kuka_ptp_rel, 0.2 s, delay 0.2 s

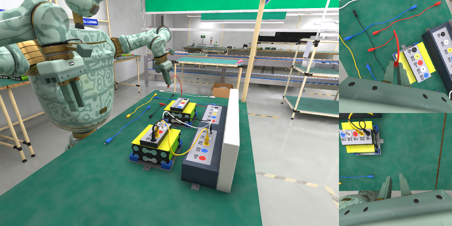R joints 129 84 -95 132 144 -121 80, 370 -348 249, 15 3 -99, 19 -98 0, 21. L joints 121 42 -105 126 125 -115 172, 439 208 186, 21 27 -94, 78 -62 -1, 11. Torso joints 267. Base. Camera 752 -695 431, -29 86 -41, 95 32 1

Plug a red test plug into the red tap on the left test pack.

R: PTP_REL {A1 0.41, A2 -0.15, A3 0.19, A4 -0.05, A5 0.66, A6 -0.50, A7 0.45}
L: PTP_REL {A1 0.42, A2 -3.18, A3 0.35, A4 0.67, A5 -3.45, A6 -1.53, A7 -1.67}
L: GRIP(0.0)
SET_torso({t1 -2.1})
